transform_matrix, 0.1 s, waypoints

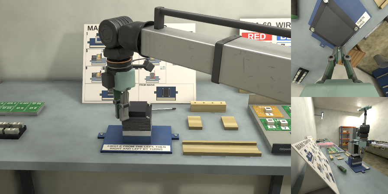R 682 -486 103, 0 0 -100, -65 76 0, 7. Base. Camera 566 285 505, 6 -91 -41, -100 -6 -2
matrix: -0.763 -0.647 -0.003 0.682 -0.647 0.763 0.003 -0.486 0.001 0.004 -1.000 0.103; gripper: 0.007
base: 0.000 0.000 0.000

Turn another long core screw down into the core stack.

matrix: -0.999 -0.036 0.002 0.685 -0.036 0.999 0.001 -0.493 -0.002 0.001 -1.000 0.103; gripper: 0.000
